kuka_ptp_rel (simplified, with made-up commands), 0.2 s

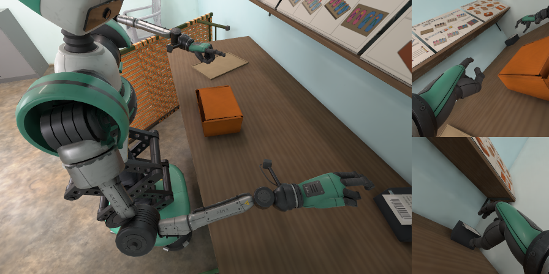R joints 15 31 6 96 -47 -12 75, 654 -435 909, 86 -21 -46, 45 -12 89, 66, tips 15 6 125, 24 89 126, 6 87 126, -10 40 66, -21 40 59. L joints 66 100 -71 125 162 -14 -80, 481 257 931, 42 -37 -83, -62 55 -56, 0, tips 38 -83 86, 27 -143 97, 5 -41 64, -10 -38 58, -21 -37 55. Torso joints 194. Base. Camera 265 -552 1369, 13 65 -75, 97 -25 -4

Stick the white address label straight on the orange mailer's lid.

R: PTP_REL {A1 5.02, A2 -3.15, A3 2.97, A4 -8.12, A5 -3.48, A6 6.36, A7 -0.30}
R: GRIP(83.2)
L: PTP_REL {A1 0.07, A2 0.05, A3 -0.08, A4 0.03, A5 0.11, A6 -0.02, A7 -0.11}
